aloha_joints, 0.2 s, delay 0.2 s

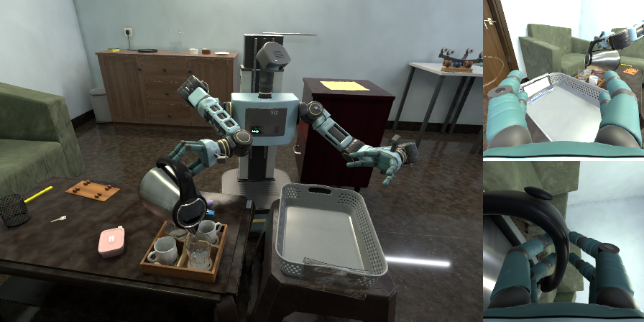R joints 131 21 -141 89 -127 102 -57, 611 -347 748, 43 -90 -6, -7 -10 99, 13, tips 19 -16 130, 19 14 130, -19 13 130, -19 -16 131. L joints 40 41 -4 80 117 -70 31, 603 255 707, 46 -89 0, -89 -46 0, 112, tips 19 66 131, 19 -66 131, -19 -66 131, -19 66 131. Torso joints 232. Base. Camera 1295 -216 1117, -88 8 -47, 8 100 2
[0.698, 0.717, -0.077, 1.393, 2.049, -1.217, 0.545, 1.00, 0.019, 0.066, 0.131, 0.019, -0.066, 0.131, -0.019, -0.066, 0.131, -0.019, 0.066, 0.131, 2.282, 0.360, -2.455, 1.547, -2.224, 1.777, -0.997, 0.12, 0.019, -0.016, 0.130, 0.019, 0.014, 0.130, -0.019, 0.013, 0.130, -0.019, -0.016, 0.131, 0.232, 0.000, 0.000, 0.000]

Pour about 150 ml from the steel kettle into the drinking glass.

[0.696, 0.718, -0.075, 1.395, 2.051, -1.217, 0.545, 1.00, 0.019, 0.066, 0.131, 0.019, -0.066, 0.131, -0.019, -0.066, 0.131, -0.019, 0.066, 0.131, 2.281, 0.342, -2.455, 1.521, -2.213, 1.772, -1.053, 0.00, 0.019, 0.015, 0.111, 0.017, -0.024, 0.105, -0.020, -0.026, 0.102, -0.020, 0.028, 0.098, 0.232, 0.000, 0.000, -0.001]
